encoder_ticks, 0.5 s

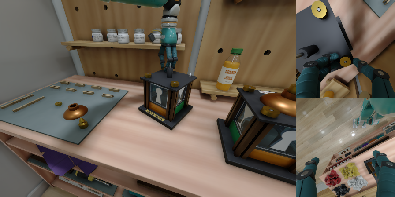R joints 109 108 -72 133 121 -97 -39, 270 -326 386, 0 0 -100, 0 100 0, 126, tips 0 -75 146, 12 74 147, -12 74 147. L joints 79 59 -66 63 -92 87 86, 574 355 181, 0 0 -100, 42 91 0, 34, tips 0 26 145, 12 -25 147, -12 -25 147. Torso joints 482. Base. Head 45 32. Camera 172 63 319, 60 60 -53, 71 -71 0
3285,3276,1223,3559,3429,940,1602,126,0,-75,146,12,74,147,-12,74,147,2942,2714,1300,2768,1003,3039,3026,34,0,26,145,12,-25,147,-12,-25,147,482,0,0,2048,2560,2412

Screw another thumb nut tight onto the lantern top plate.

3285,3276,1223,3559,3429,941,1602,126,0,-75,146,12,74,147,-12,74,147,2939,2714,1307,2770,998,3041,3490,34,0,26,145,12,-25,147,-12,-25,147,482,0,0,2048,2558,2413
